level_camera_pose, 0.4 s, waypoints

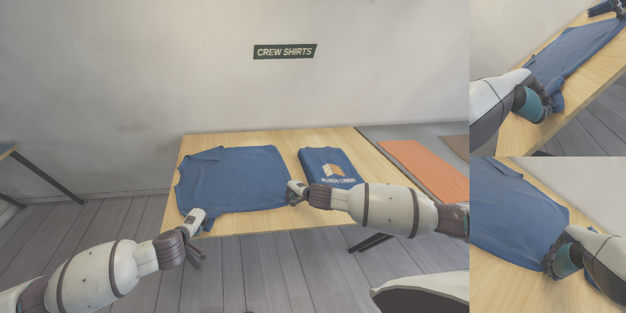R 282 722 412, 0 100 0, -9 0 100, 0, tips 17 48 154, 30 61 154, 5 64 155. L -150 724 279, 3 99 15, -15 15 -98, 0, tips 21 -55 150, 29 -69 154, 6 -66 152. Base. Head -5 45. Camera 744, 0 71 71, 100 0 0
R570680353500600500491500600000t500500500i500500500m500500500 L462681320503599515485515402000t500500500i500500500m500500500 B500500500 E500500

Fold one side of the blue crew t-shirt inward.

R570679354500600500491500600000t507529489i499482492m501490495 L462676323503599515485515402000t503485494i500514495m499503499
